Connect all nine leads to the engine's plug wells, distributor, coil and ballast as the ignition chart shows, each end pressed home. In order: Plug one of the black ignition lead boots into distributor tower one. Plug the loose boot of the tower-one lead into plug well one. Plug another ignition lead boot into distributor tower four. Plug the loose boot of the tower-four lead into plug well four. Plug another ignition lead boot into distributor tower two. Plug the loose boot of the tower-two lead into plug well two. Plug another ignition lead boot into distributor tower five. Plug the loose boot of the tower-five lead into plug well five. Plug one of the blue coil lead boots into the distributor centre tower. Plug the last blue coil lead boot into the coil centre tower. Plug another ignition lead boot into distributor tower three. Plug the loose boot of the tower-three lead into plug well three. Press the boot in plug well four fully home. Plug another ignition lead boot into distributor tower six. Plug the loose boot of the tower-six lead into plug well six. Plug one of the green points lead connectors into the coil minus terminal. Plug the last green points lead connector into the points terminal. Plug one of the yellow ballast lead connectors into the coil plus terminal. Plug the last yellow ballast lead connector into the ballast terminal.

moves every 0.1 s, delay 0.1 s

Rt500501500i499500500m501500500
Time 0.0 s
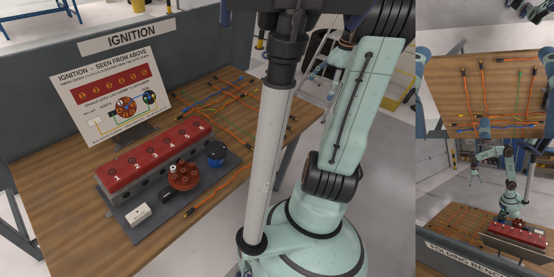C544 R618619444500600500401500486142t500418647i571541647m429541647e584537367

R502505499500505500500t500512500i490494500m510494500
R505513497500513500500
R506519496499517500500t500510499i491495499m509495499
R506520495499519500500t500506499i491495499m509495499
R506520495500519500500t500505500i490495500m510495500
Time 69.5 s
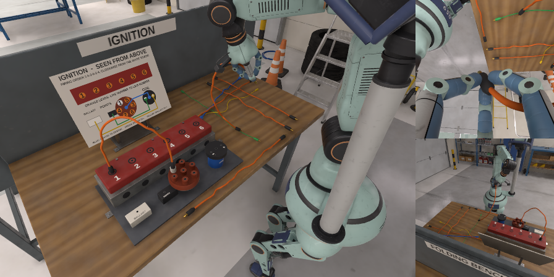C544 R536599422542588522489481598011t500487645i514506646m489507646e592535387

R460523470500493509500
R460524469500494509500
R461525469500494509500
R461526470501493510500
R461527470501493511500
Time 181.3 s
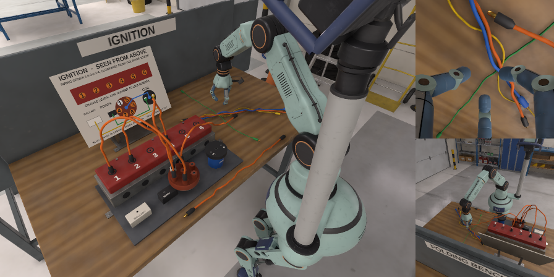C544 R520674502503600503435505424043t500470647i526515646m474515647e549567433

hold
B499500500
B490502500
B475505500
B463507500
R503497496 B459508500
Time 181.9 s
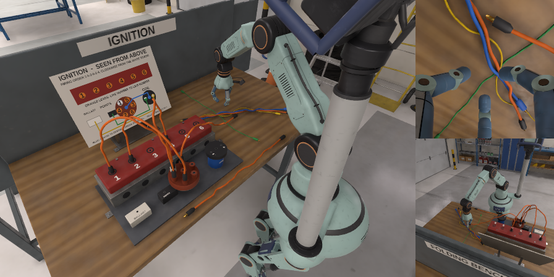C544 R525675497503600503435505424043t500470647i526515646m474515647e556567426

B465507500
B480504500
hold
hold
hold
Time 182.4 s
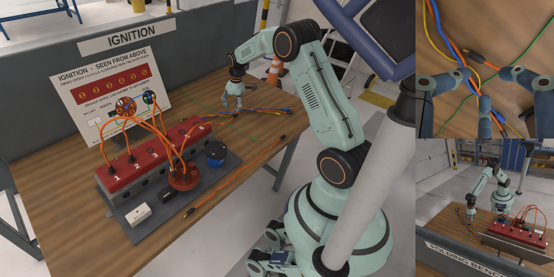C544 R534674487503600504435505424043t500470647i526515646m474515647e563567418

hold
hold
hold
hold
R502511500500499500500
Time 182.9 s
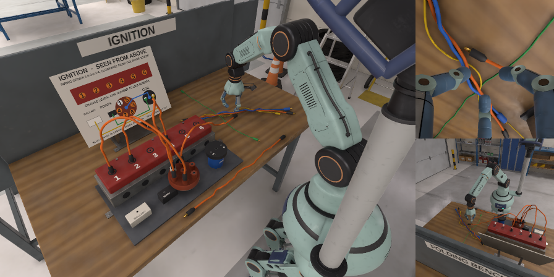C544 R533674488503600504435505424043t500470647i526515646m474515647e562567418

R504522500500497500500
R505526501500497500500
R505524501500497500500
R503515500
hold
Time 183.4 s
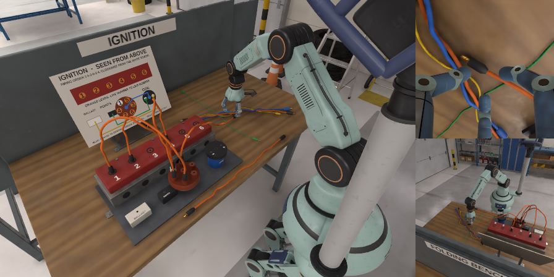C544 R535685488503600503439505421043t500470647i526515646m474515647e561572422

hold
R500500500
R500501501
R502507503
R504512505
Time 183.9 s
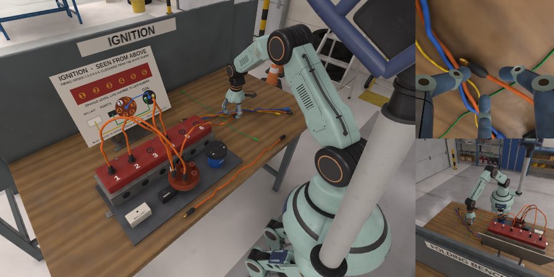C544 R535686488503600504439505421043t500470647i526515646m474515647e561572422

R504513505
R504510504
R503508503
R501506502
hold
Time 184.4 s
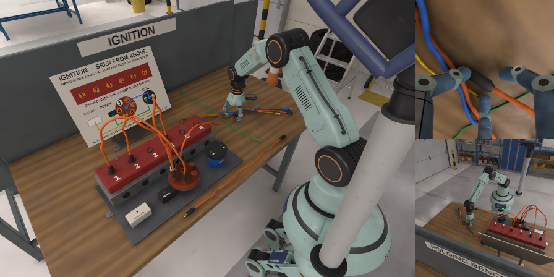C544 R537692491503600504439505421043t500471647i526515646m474515647e561576425

R500502500
hold
hold
R500502500
hold
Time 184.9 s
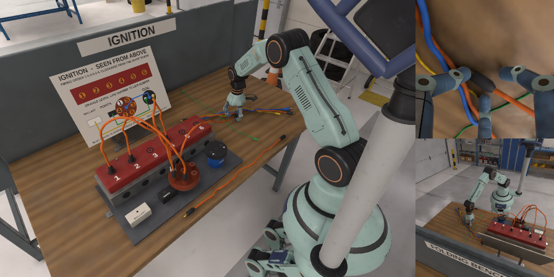C544 R538692491503600504439505421043t500471646i526515646m474515647e561576425

Ri497498501m504498501
hold
Ri497498501
Ri496498501m504498500
R500501500500500500500i496498501m505497500
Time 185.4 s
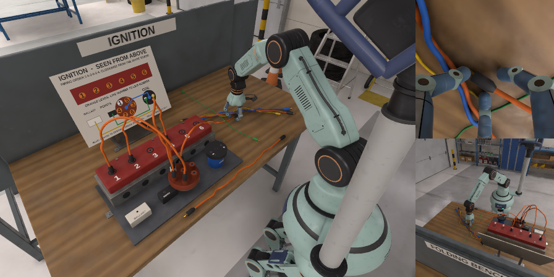C544 R538692491503600504439505421038t500470647i523513647m478513648e561576426

Ri496497500m505497500
Ri495497499m505497499
Ri494497499m505497499
Ri495497499
hold
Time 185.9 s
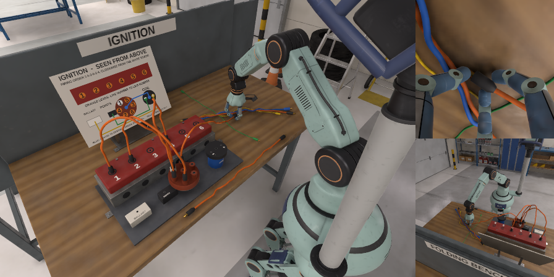C544 R538692491503600504439505421027t500470647i516509647m485509647e561576425

Ri497498499m502499499
Ri495497498m503499499
Ri494496497m504498498
R500501499503500498500i494497497m505498498
R499501498508500493500
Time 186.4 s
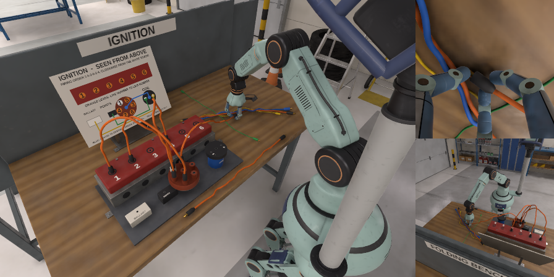C544 R538692491504600506439508421024t500470647i513507647m486507647e561575425

R498500497512500490500m505499498
R497499498514500490500i495499498
R497499498514500490500i495501499m505500499
R497499497514500489500i495502499m505501499
R497500497514500489500
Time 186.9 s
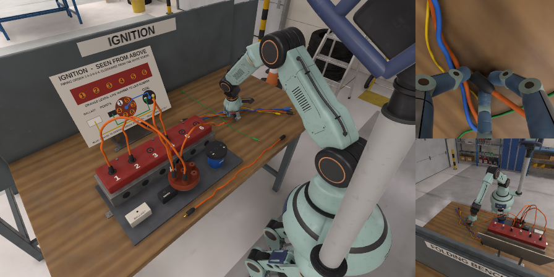C544 R537692490521594527442535426024t500470647i513507647m486508647e555573420

R498500497514500489500
R498500497514500489500
R498500498514500489500
R498501498514500488500
R498501498514500488500
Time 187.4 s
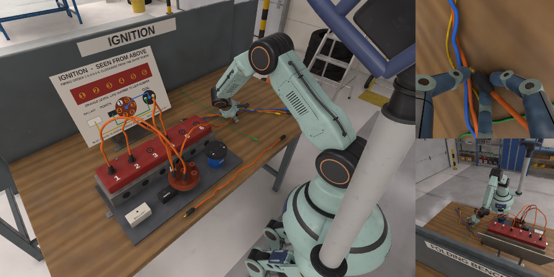C544 R537692490541575552454566441023t500470647i512509647m488509647e545577415

R499500498512500492500
R499499499506500496500i504498501m496499501
R500500500m495499501
Ri503499501m497499501
Rm499500500
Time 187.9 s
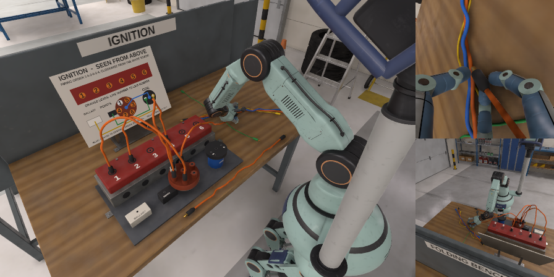C544 R536691489546566559460575448024t500470647i513507647m486508647e541580414

hold
hold
hold
Rt500503502i498499500m502499500
hold
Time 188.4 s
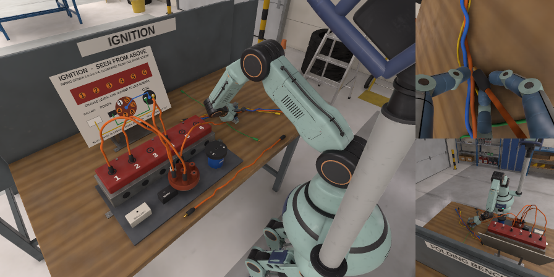C544 R536691489546566559460575448024t500471647i513507647m486508647e541580414

Rt500504501
Rt500507499i498499499m503499499
Rt500507498m504499498
Rt500507498i497500498m505498498
Rm505499498
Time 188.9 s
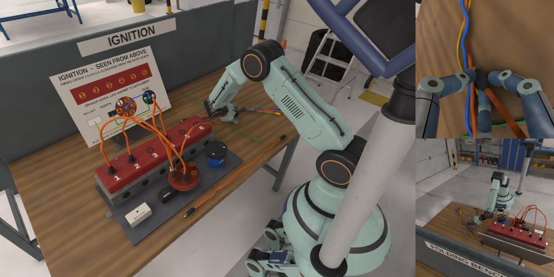C544 R536691489546566559460575448016t500479647i512507647m488507647e541580414

Rt500506499
Ri496499498
hold
hold
hold
